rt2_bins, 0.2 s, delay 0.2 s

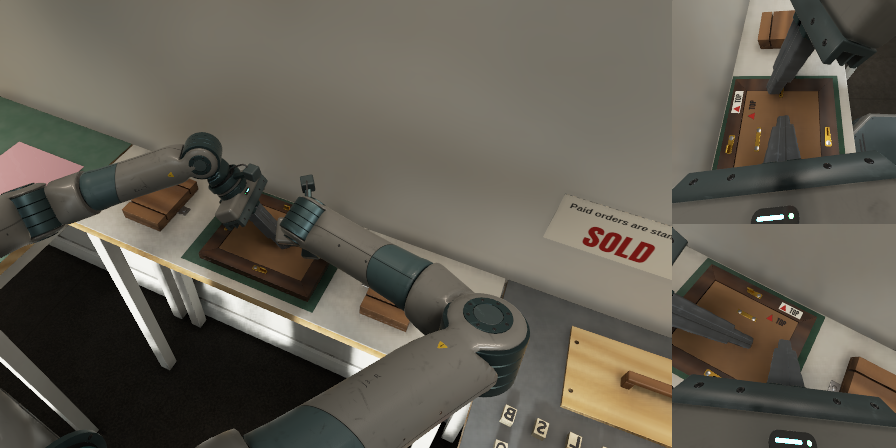R 686 -108 40, 48 17 -86, 35 -94 0, 0. L 665 -38 34, 11 -56 -82, -98 -18 0, 0. Base. Camera 89 -418 897, 59 27 -76, 43 -90 2

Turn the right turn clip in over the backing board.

0 137 134 137 128 127 131 255 128 128 134 128 128 128 253 128 128 128
